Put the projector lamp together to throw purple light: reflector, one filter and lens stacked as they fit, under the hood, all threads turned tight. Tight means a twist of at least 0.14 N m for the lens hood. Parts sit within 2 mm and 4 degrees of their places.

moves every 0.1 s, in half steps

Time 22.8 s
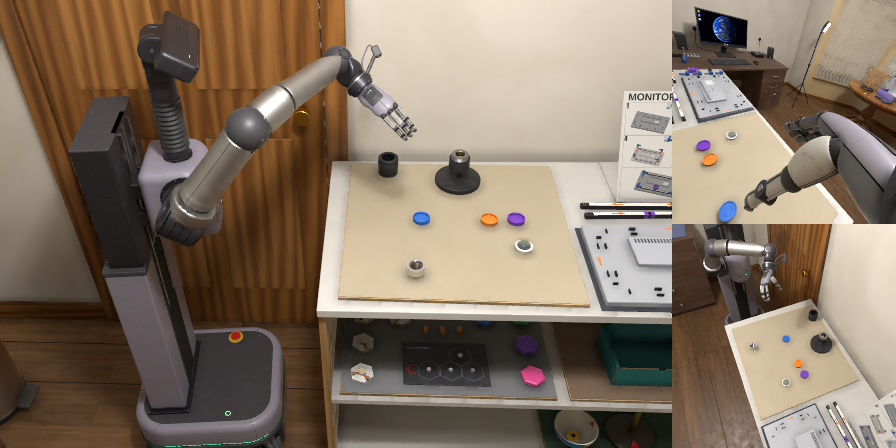C540 R535707585553583520542495409081t513490603i518589604m503590605r489590602e452682541

R498498501
Rm500499500
Ri498500500m500484499r500491501
Ri496500500m500463488r500464495
Ri496500500m501453468r502446473
Ri497500500m502464463r502456456
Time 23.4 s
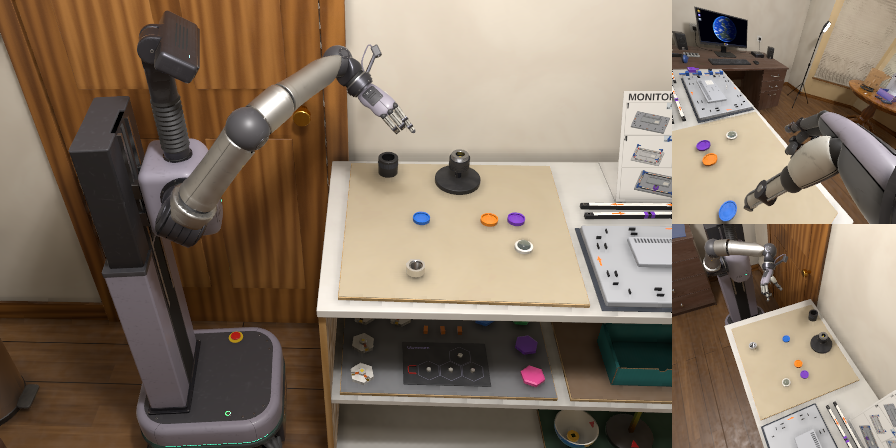C540 R535707585553583520542495409065t513490603i514589604m504545585r490543588e452682541

Rm502483472r502479460
Rm501496488
Rm500499494
Rt500501500m500500496r500501497
R499512485497506499500t500505501i500496501
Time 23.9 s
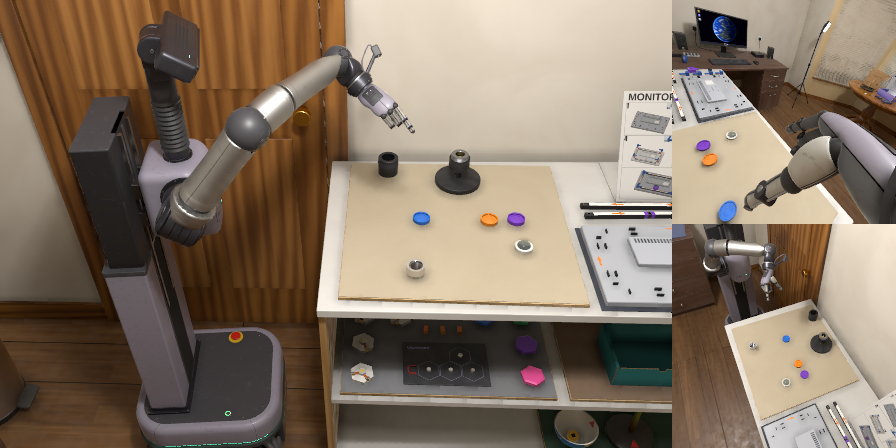C540 R535707585553583520542495409060t513490603i513589604m505537563r491534556e452682541

R500530460495516498500t500506501
R498554429489528496500t500508501i500494501
R496572403487536496500t500506501i500494501
R490584388482540491500t500517501i500482502m500500498r500500498
R483588378482540487500t500506501i500493501m500500499r500499500
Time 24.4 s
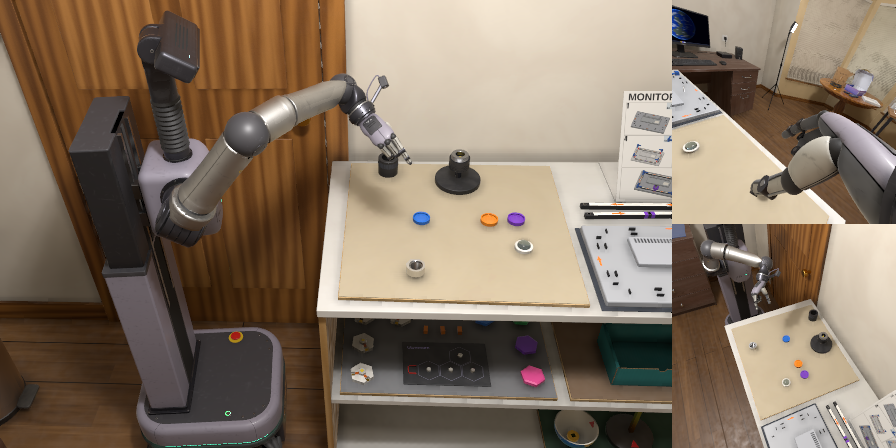C540 R535719569557582503523487404044t513501605i513578606m505537562r491534555e452682536

R477590375478538480500t500515500i500485500m500500498r500500498
R473588372477534472500t500493499i500508499m500500501r500500501
R472586375475524459500t500492499
R474586378476512447500
R479580392481494440500
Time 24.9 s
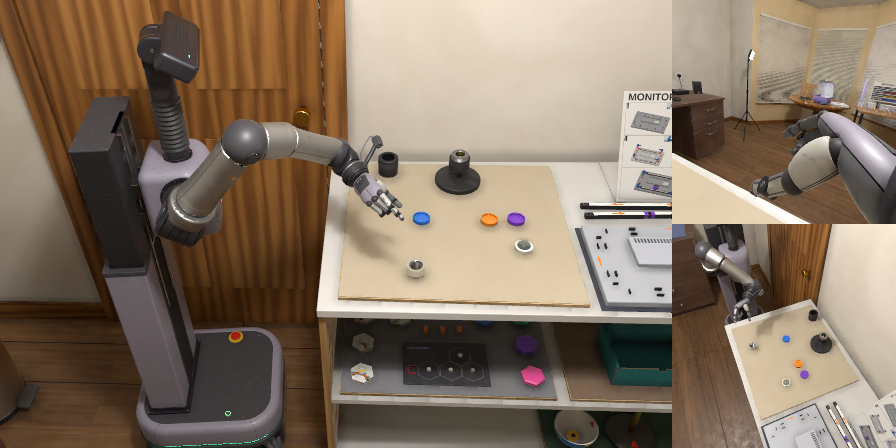C540 R531740538577559475495467406045t513500605i513579606m505537562r491534555e452682530

R485574413490474440500
R492568439500454451500
R496566457507442465500
R493572459513438487500
R484578450518440509500
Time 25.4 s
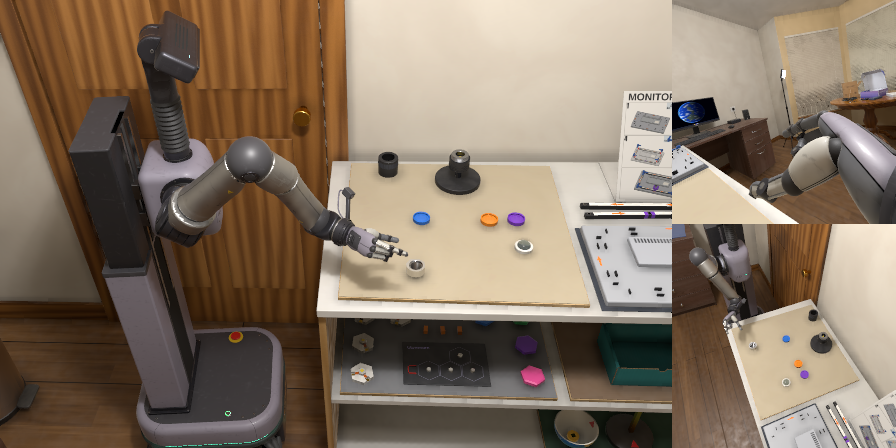C540 R530755525593535508519469407046t513499605i513580606m505537562r491534555e454686520

R466582428518452531500
R449578405515470546500
R438564386509490554500
R429550377503506555500
R422532373499518552500
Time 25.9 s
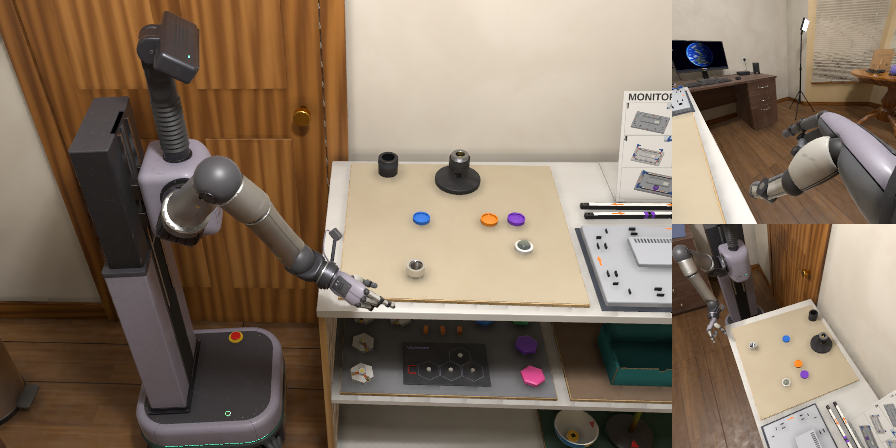C540 R518771503574562525540489409046t513499605i513580606m505537562r491534555e441685503

R418520373498528548500
R413508376497534542500
R409502378495540538500
R402496382494544537500
R396488387493546535500
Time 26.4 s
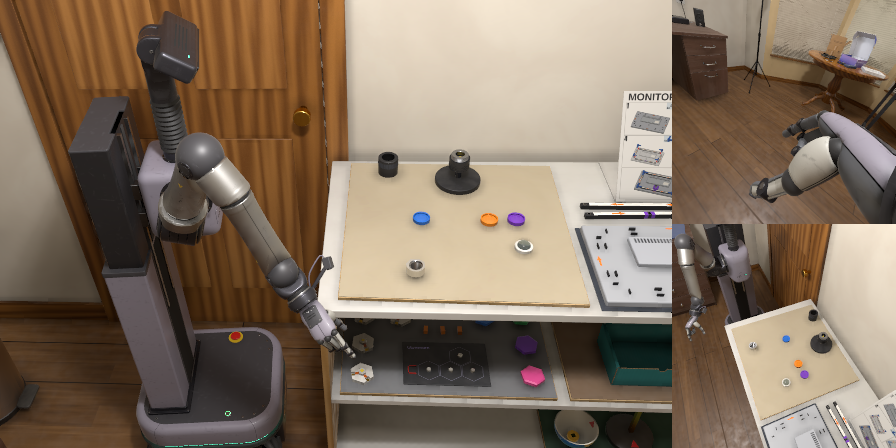C540 R497774475555583506516496401046t513499605i513580606m505537562r491534555e433677511

R388484393494548532500
R384480400494552528500
R378480409496554527500
R373478417497556524500
R367478428497558524500
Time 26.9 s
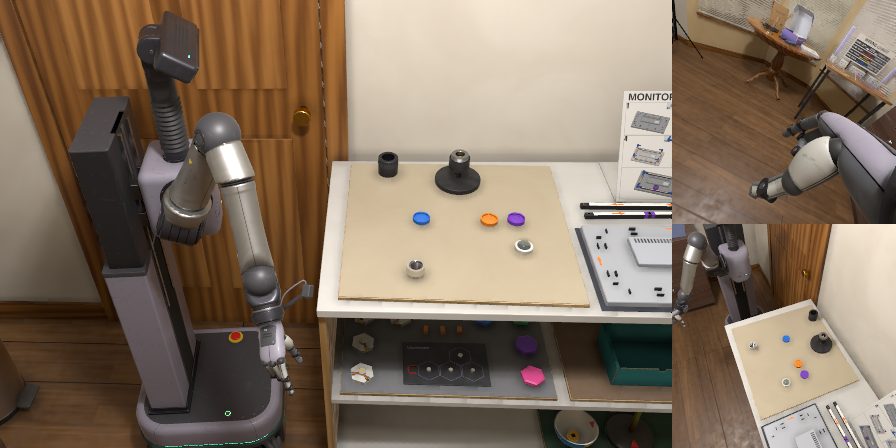C540 R469771453535593486479494403046t513499605i513580606m505537562r491534555e440675526

R362480435498558523500
R358482446499560521500
R355484457501562520500
R350486470503566519500
R348490483505568515500
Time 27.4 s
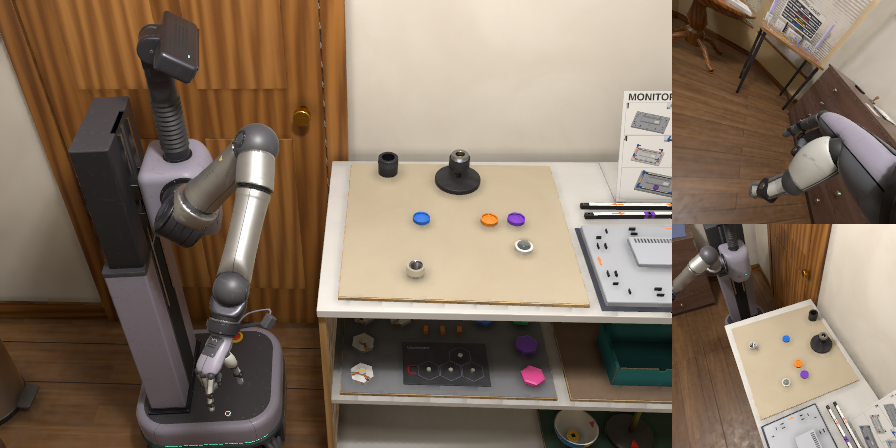C540 R440768443515596478442490419046t513499605i513580606m505537562r491534555e457686533

R346494497506570512500
R344498507507572510500
R344500521506576508500
R345500531507578505500
R350500540503580501500
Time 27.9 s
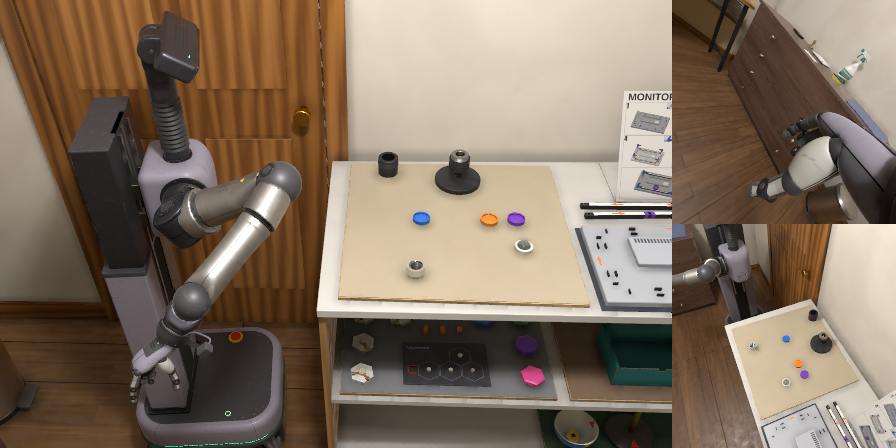C540 R405768445497598481409490461046t513499605i513580606m505537562r491534555e468702521

R354500547501582497500
R359498549495580494500
R368492549487576491500
R384484541480566492500
R404480533478554493500
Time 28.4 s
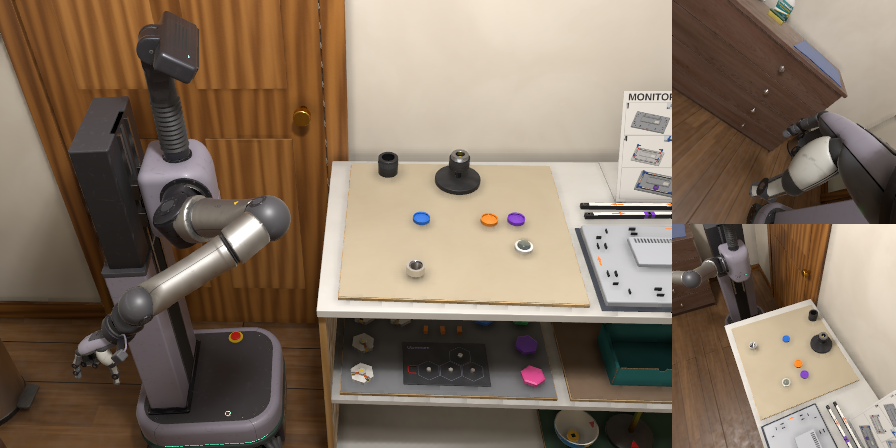C540 R375767454492597479402496519046t513499605i513580606m505537562r491534555e463708502

R435482522482538496500
R465488511
hold
hold
hold
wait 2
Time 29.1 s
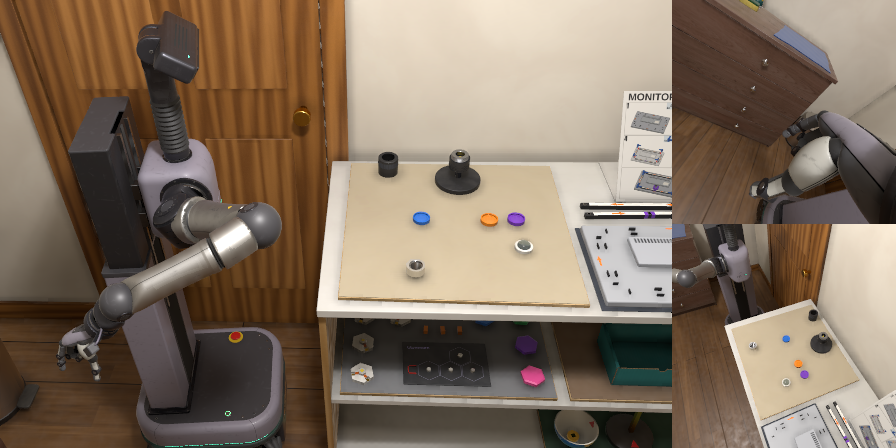C540 R367765456490596473406500535046t513499605i513580606m505537562r491534555e458708496

R502498504
hold
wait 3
B500500502
B501500509
B501499518
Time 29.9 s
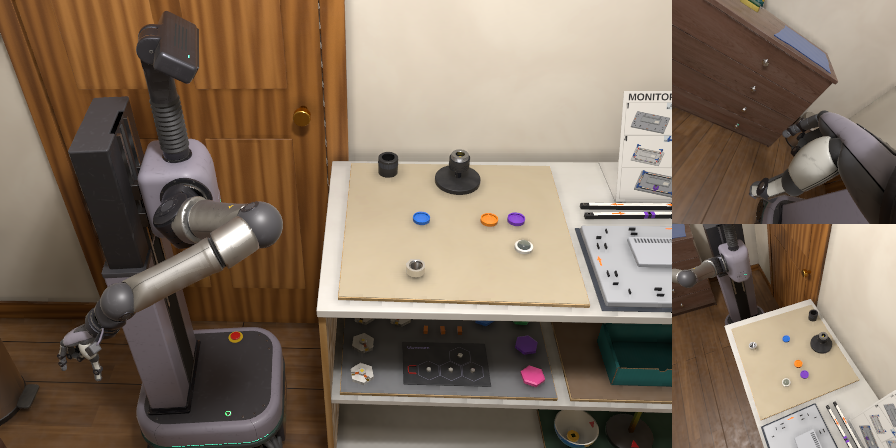C540 R368765456490596473406500534046t513499605i513580606m505537562r491534555e459708497

B502499528
B503499537
B504499546
B504499553
B504499560
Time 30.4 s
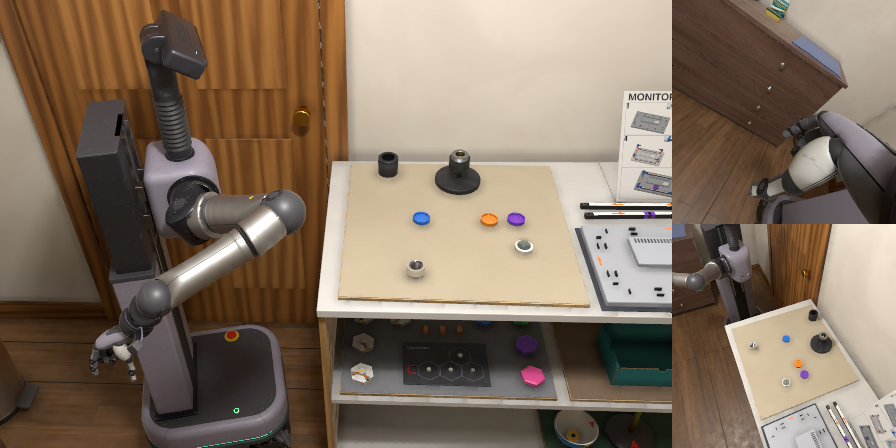C540 R387765454494596472402500520046t513499605i513580606m505537562r491534555e472708507

B505498567
B505498573
B506498577
B506498580
B506498583
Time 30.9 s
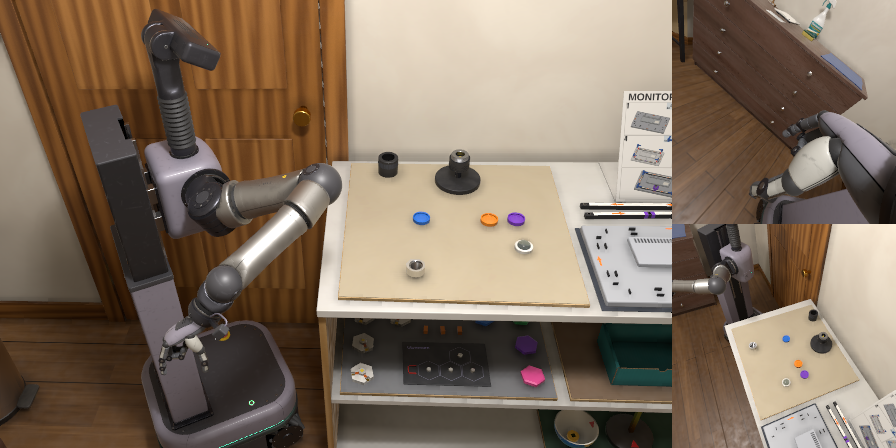C540 R419765455501596471400500496046t513499605i513580606m505537562r491534555e490708530

B506498584
B507498585
B507498584
B506498583
B505498580
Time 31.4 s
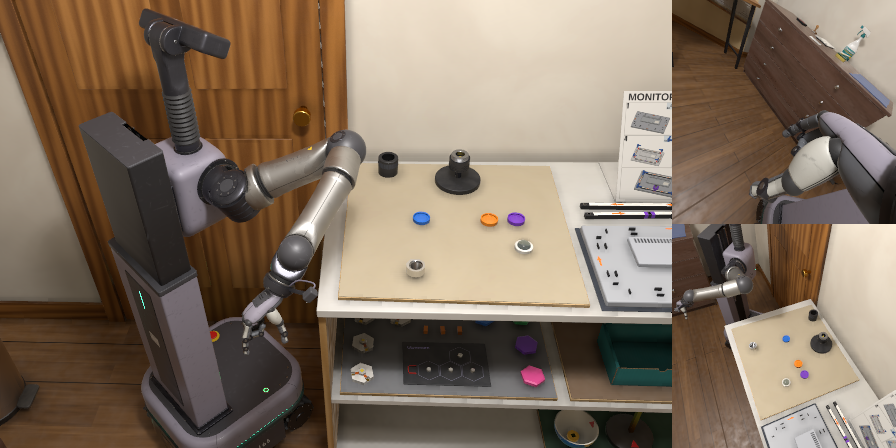C540 R461765471510596473407500463046t513499605i513580606m505537562r491534555e503708562

B505498576
B506499570
B505499564
B504499558
B504498551
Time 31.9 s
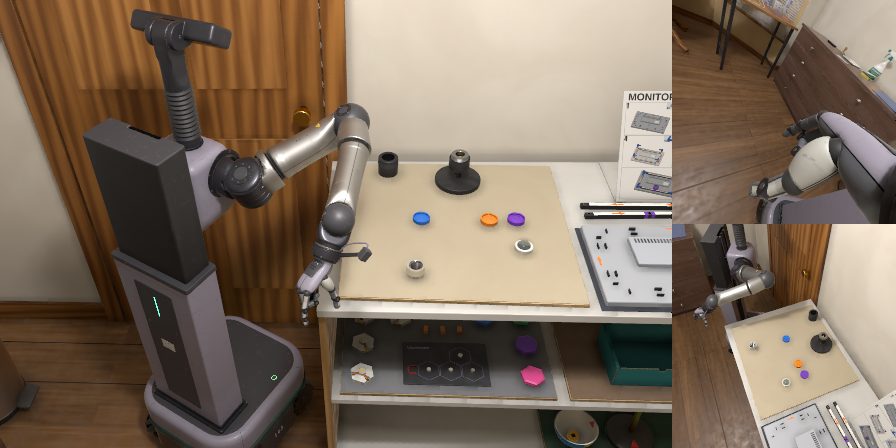C540 R488764491517596476419500441046t513499605i513580606m505537562r491534555e506708590

B503498543
B502499535
B502500526
B502500516
B501499507
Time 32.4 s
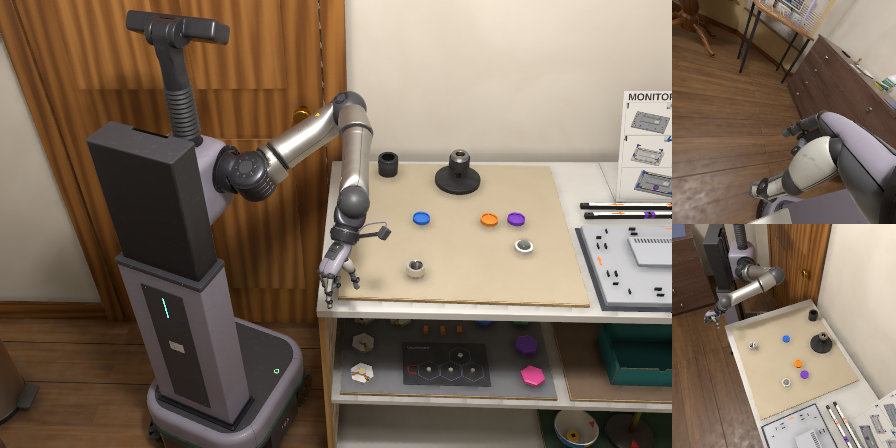C540 R498764503519596478426500432046t513499605i513580606m505537562r491534555e505708603

B501497510
B503493523
B506488539
B508483553
B509480564
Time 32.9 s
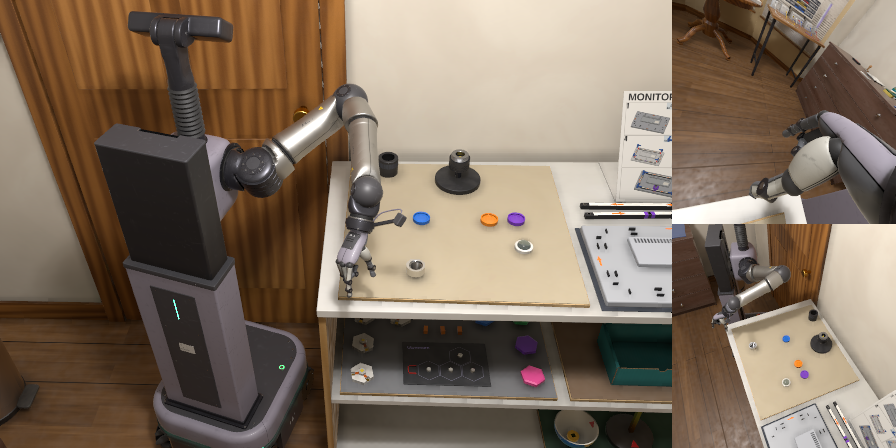C540 R511765513522596481434500425046t513499605i513580606m505537562r491534555e507708613

B510479570
B511479570
B510480566
B509483558
B507486546
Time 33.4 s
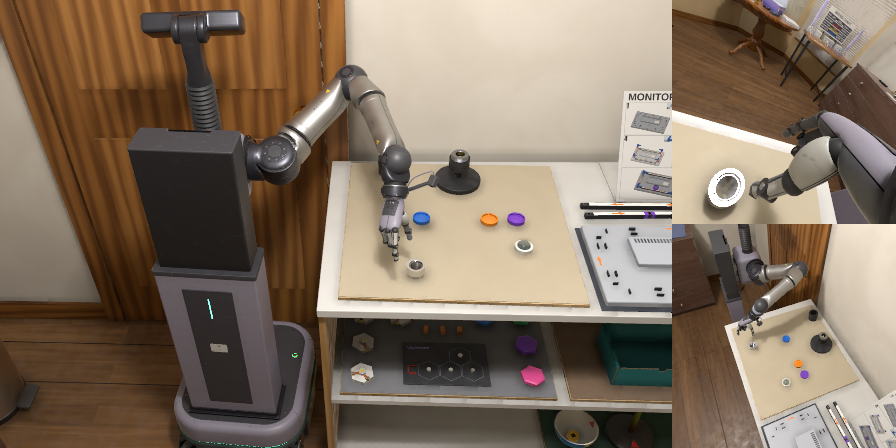C540 R536765542525596486454500411046t513499605i513580606m505537562r491534555e507708638

B504491530
B502496513
hold
hold
hold
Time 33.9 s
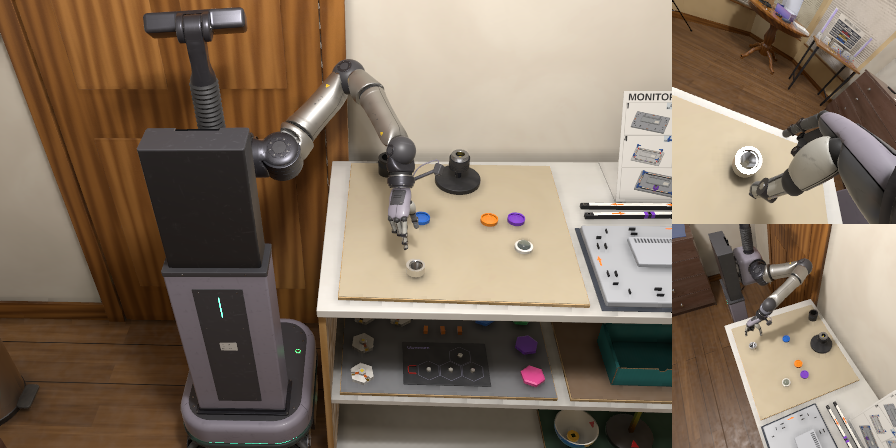C540 R540764549526596488459500409046t513499605i513580606m505537562r491534555e506708644

hold
hold
hold
R494518488500494500500
R493540477499488498500
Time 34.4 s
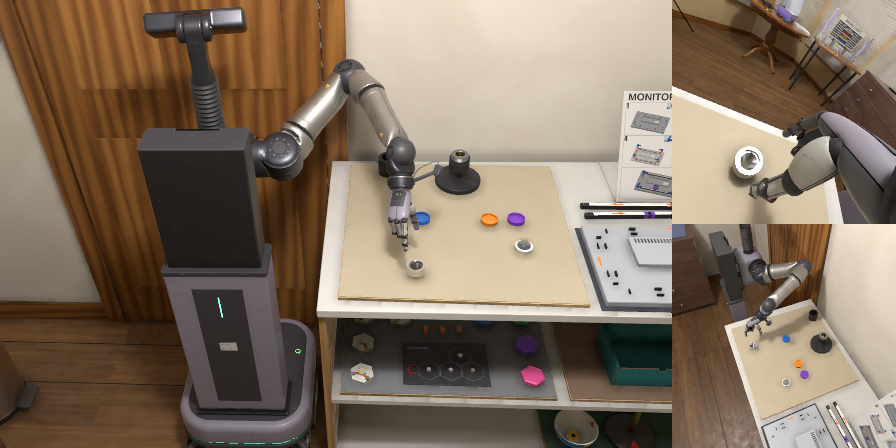C540 R539766548526596488460500408046t513499605i513580606m505537562r491534555e507708643

R495560473499486498500
R501562479499488498500
R503544487
hold
hold
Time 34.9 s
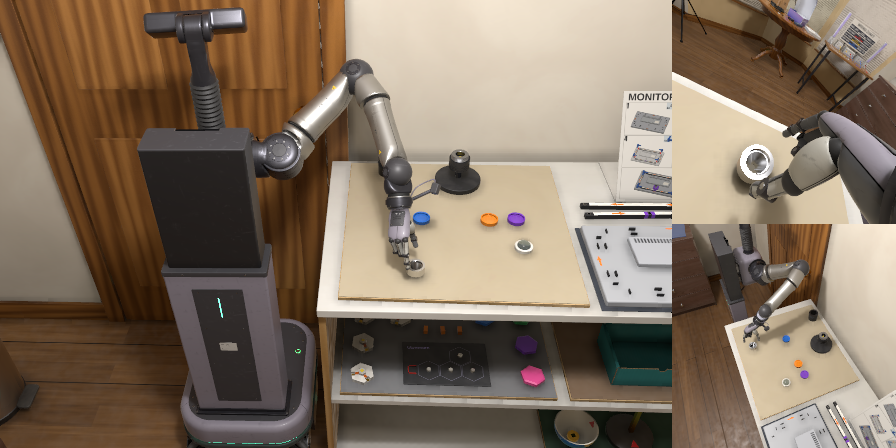C540 R540776544528596490466500406046t513499605i513580606m505537562r491534555e511704636

hold
R501510502
R504522500
R508536498503500501500
R512540496
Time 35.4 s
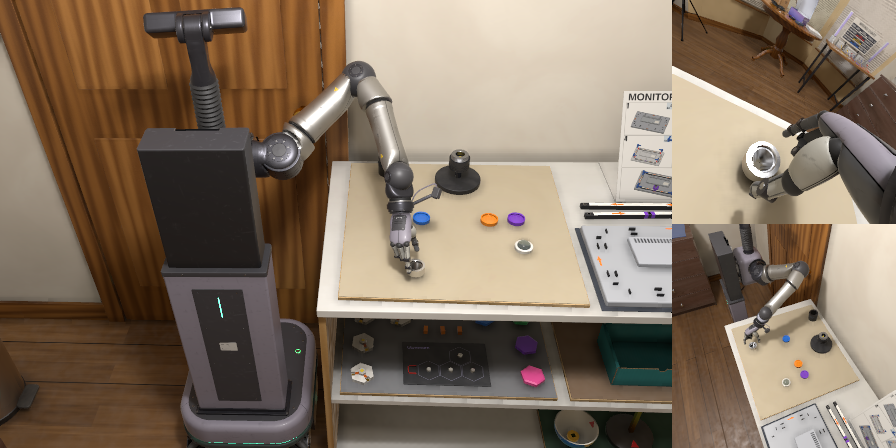C540 R541780544527596490466500406046t513499605i513580606m505537562r491534555e512705635

R510540497
R508532498
R504520498
hold
hold
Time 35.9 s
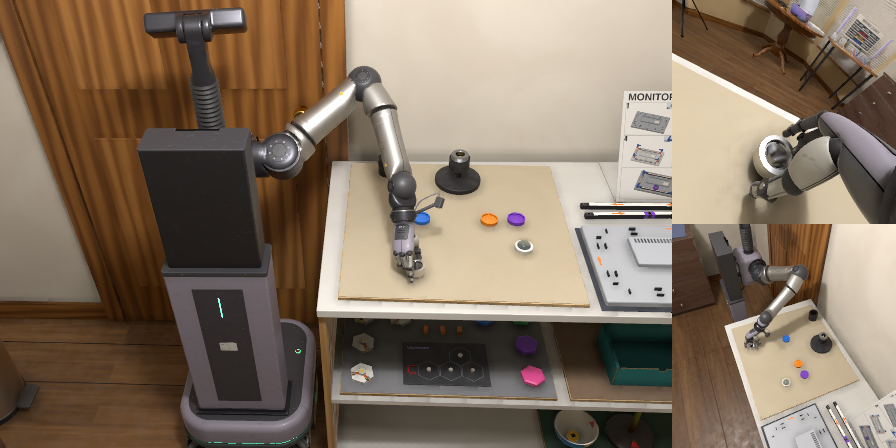C540 R543786543527596491466501406046t513499605i513580606m505537562r491534555e516707632

hold
Rt500504500i500498500
Rt500511500i500490500
Rt500511500
Rt500510500i500491500
Rt500509500i500491500
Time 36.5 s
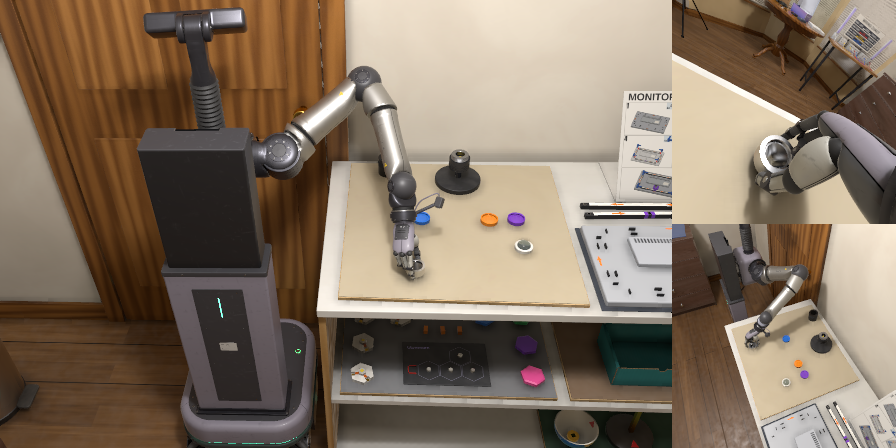C540 R543786543527596491466501406029t513511605i513569606m505537562r491534555e516707631

Rt500508500i500490500
R498498501t500500499i500498499
Rt501508498i501491498m500500498r500500498
Rt501517497i501483496m500500497
Rt502520496i502481496r500500498
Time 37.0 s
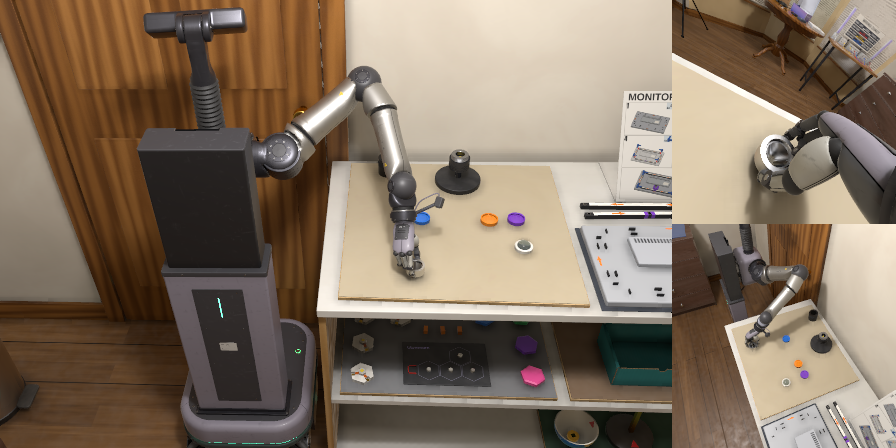C540 R543786543527596491466501406025t513513604i513565605m505537560r491534554e515707632

R499494503t502523495i502478495m500500497r500500498
R505478513500496500500r500500498
R514458531500492500500m500500497r500500498
R528444564499480498500t501522495r500500498
R542440595499468498500
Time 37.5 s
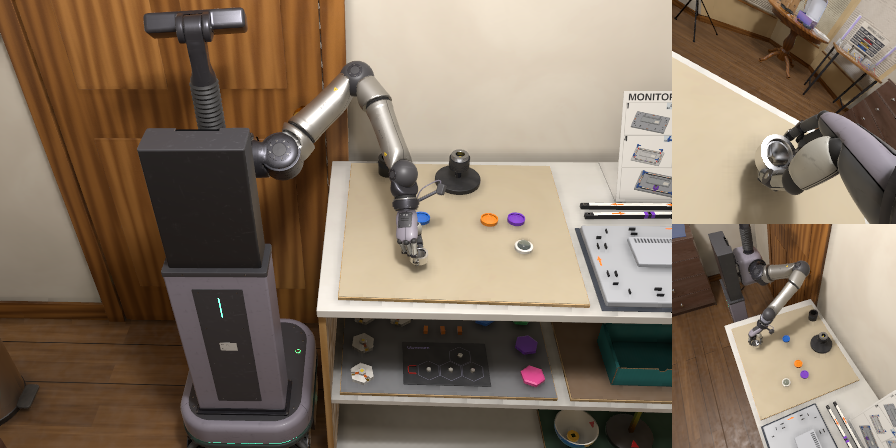C540 R546779550529596493473500404025t513514604i512565605m505537556r491534551e511706637

R552444620500456500500m500500498r500500498
R558450632500446500500
R562454635500438500500m500500498r500501498
R562456637500434500500
R562458637500432500500
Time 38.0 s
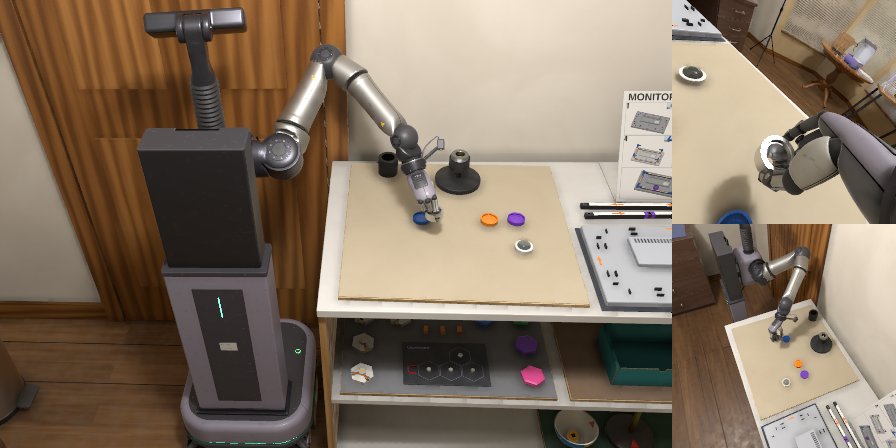C540 R558770577529596503511500401024t512514604i512565605m505537554r491535548e493699648

R562458637502430499500m500501499r500501499
R562458637502430499500
R562458637502430499500
R563460638499432498500
R563462638501436497500
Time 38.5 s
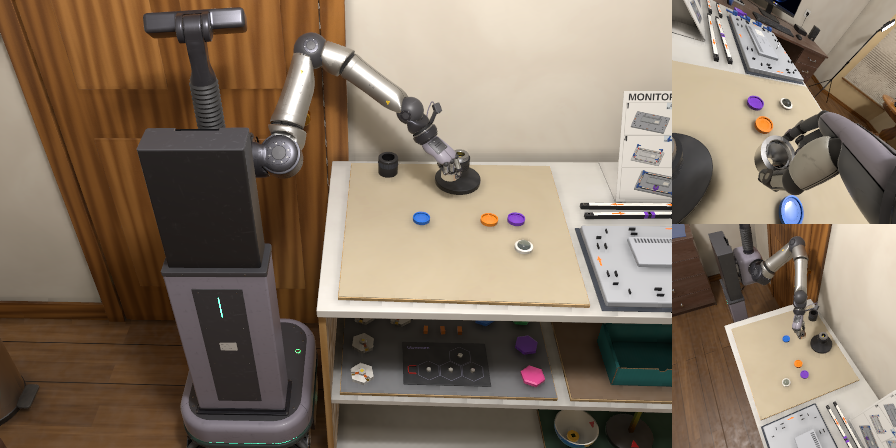C540 R572761607523596517559500420025t512514604i512565605m505538553r491536547e483689644

R564466636501444497500
R560474627502452499500
R549492605502464499500
R534508577502478499500
R518512545502488499500
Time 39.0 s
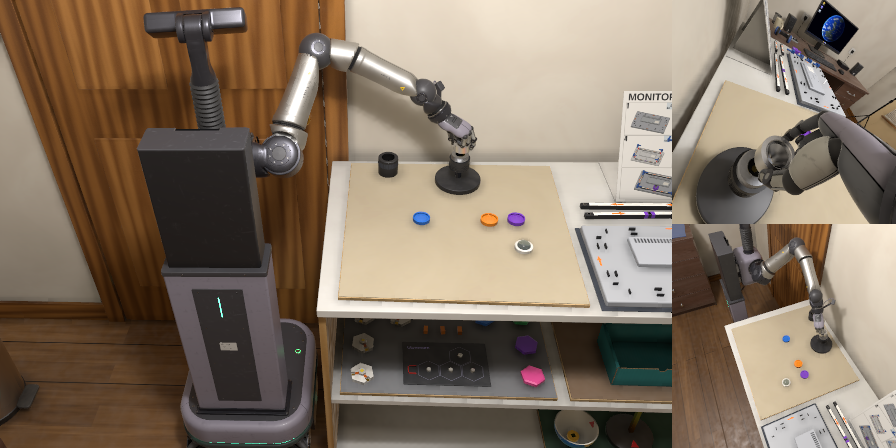C540 R584758634517596524583500445025t512514604i512565605m505538553r491536547e486689642

hold
hold
hold
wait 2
R497502499497500499500
R496506500496500500500
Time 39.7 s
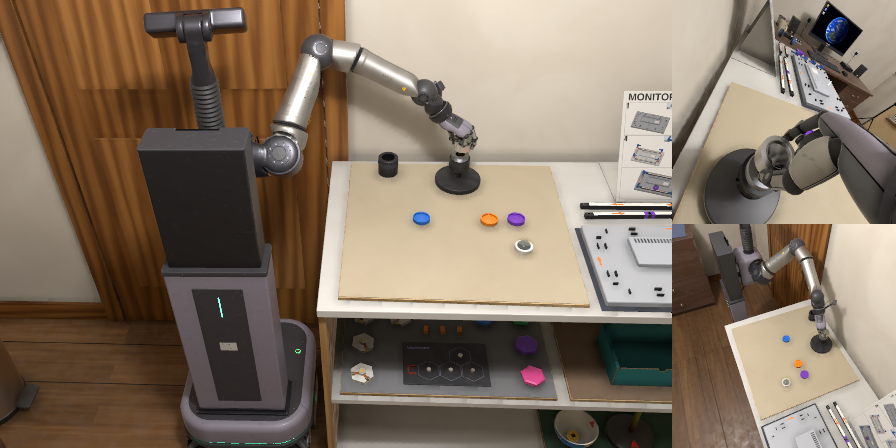C540 R584759636517595525584500446025t512514604i512565605m505538553r491536547e487690642

R494510501493500499500
R494510501493500499500
R494510501
R496508500497500499500
R497510499
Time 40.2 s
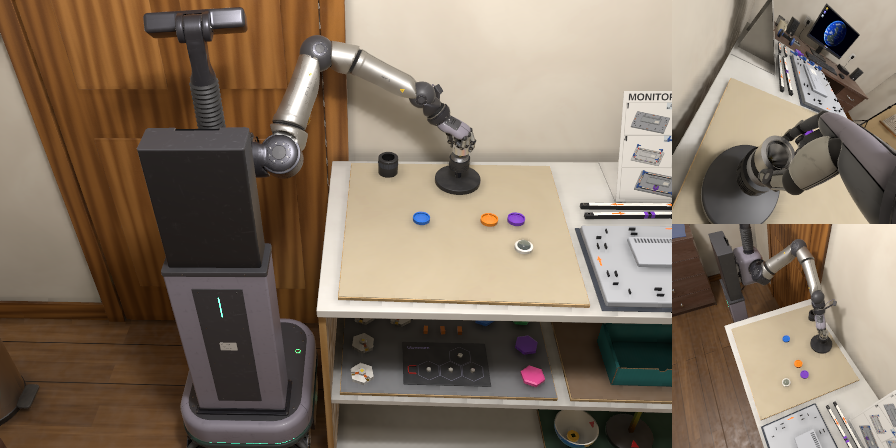C540 R584761636517596521584497446025t512514604i512565605m505538553r491536547e486692645

R499510498
R499512498
R499514498
R500512500
R499506498
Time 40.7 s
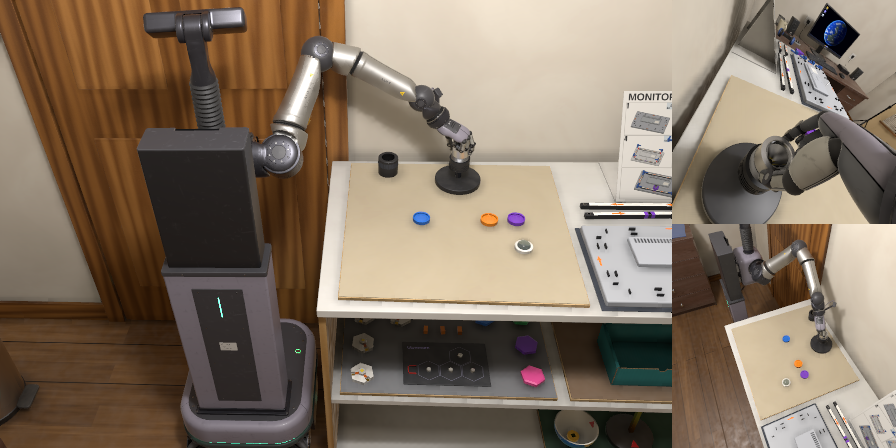C540 R584763636517596521584497446025t512513604i512564605m505538553r491536547e487692645

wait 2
R500504500t501517497i502484497
R500502500t500506499i500494499
Rt500499500i500501500
R497500499t500498500i500502500
R497496499t500497500i500503500
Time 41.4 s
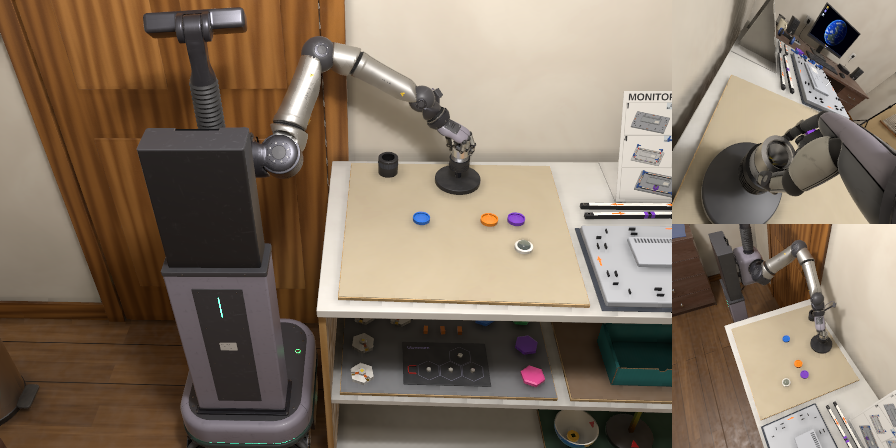C540 R584764636517596521584497446029t513510604i512566605m505538553r491536547e488692645

R497488499t500497500i500504500
R500472491t500489500i500512500m500499504r500499503
R504460478500502500500t500489500i500512500m500499506r500499504
R518460448502510499500t500492500m500499506r500499505
R534474420503518496500m500500505r500499505
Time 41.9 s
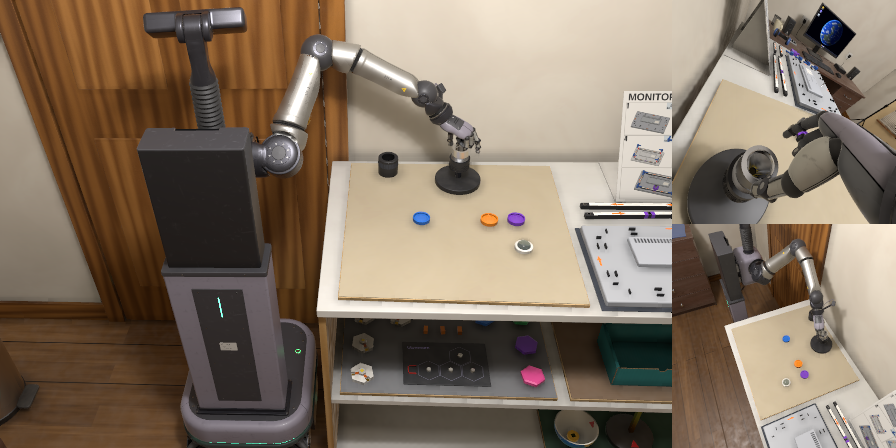C540 R586758630518596521582497443046t512499604i512579605m505537559r491535552e487690643

R549496397504530496500
R557512386504536496500m500500502
R561524382506542495500r500500501
R561532382506544495500m500500501
R560540384508546494500
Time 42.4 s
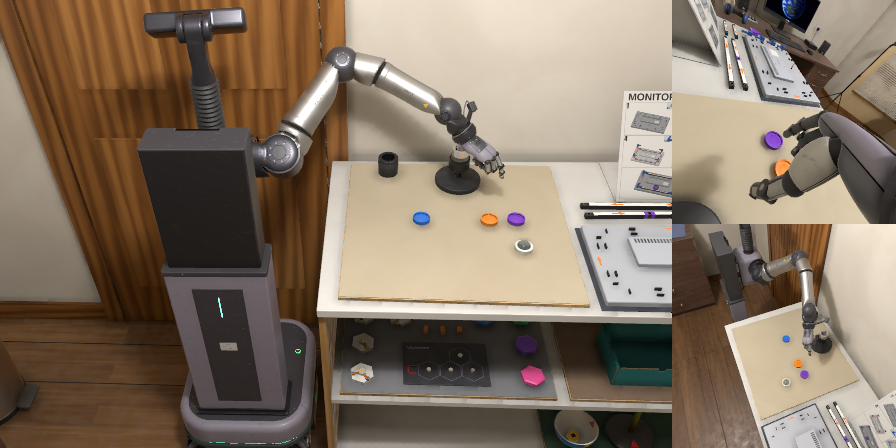C540 R599762606526595519563498422047t513499604i512579605m505537562r491534555e502696638

R558548390508544494500
R556558402506540495500
R551566418504534496500
R538566447503524496500
R524560472503514496500
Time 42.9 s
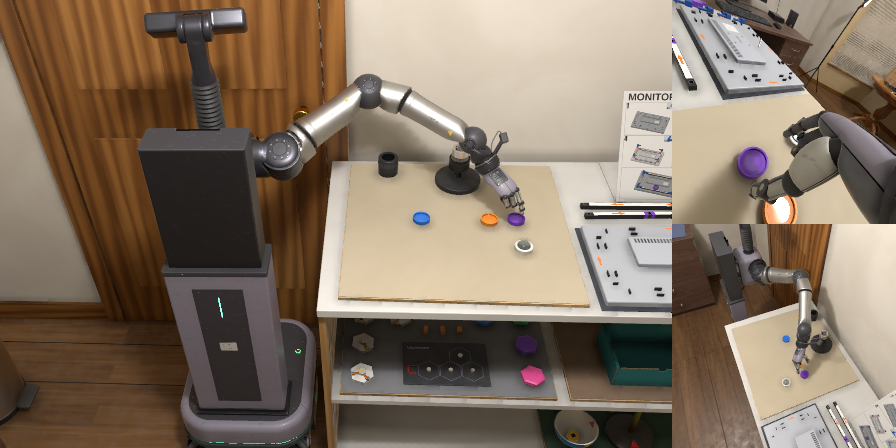C540 R611775588533593515540500408047t513499604i512579605m505537562r491534555e518713632

R509540491
hold
hold
hold
R504508503
R507520505
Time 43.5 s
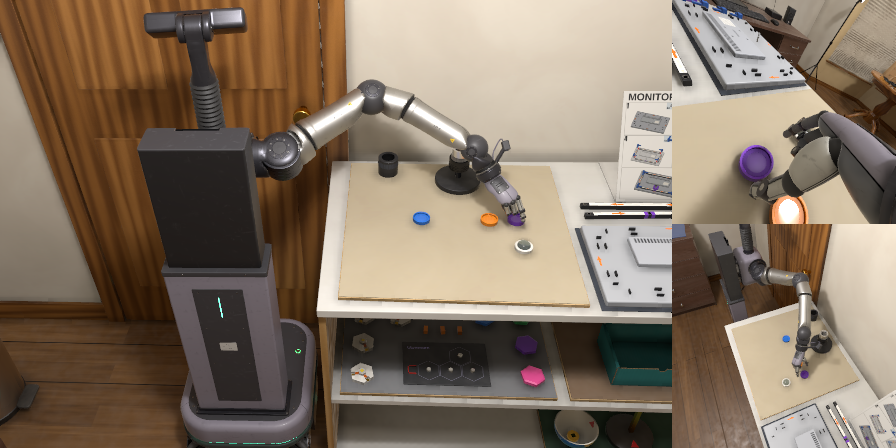C540 R612779587534593515539500408047t513499604i512579605m505537562r491534555e520717630

R510530506
R511534508
R510532506499498498500
R509528504
R506518504
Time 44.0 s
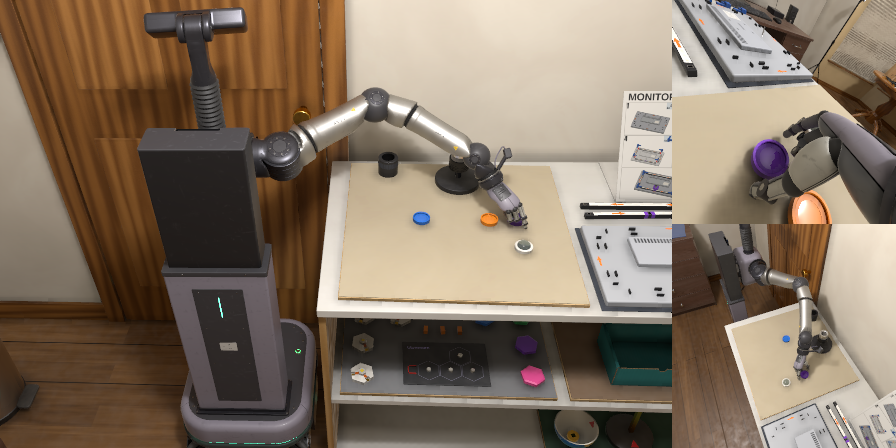C540 R614787588534593515540500408047t513499604i512579605m505537562r491534555e523722630

hold
hold
hold
Rt500505500i500495500
Rt500513500i500487500
Ri500487500
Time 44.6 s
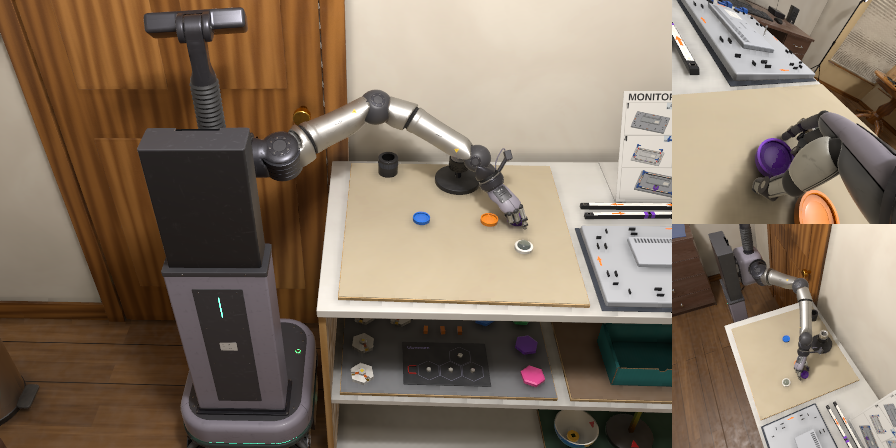C540 R615788588535593515540500408035t513506604i512571605m505537562r491534555e523723629

Rt500511500i500488500
Rt500509500i500495500
Rt500498500i500499500
Rt500506499i501491499m500500499r500500499
Rt501514498i502483497m500500497r500500497
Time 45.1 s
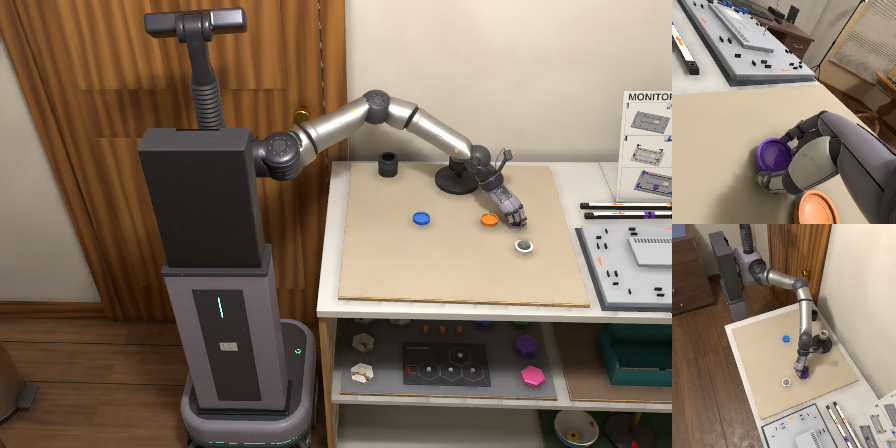C540 R615788588535593515540500408027t512511604i512565605m505537562r491534555e523723629

R498494501t502521496i503479495
R498472501m500500497
R496444504500498500500t502523496i503479495m500500497r500500498
R488414515500490500500r500500498
R476394532500484500500m500500497r500500498
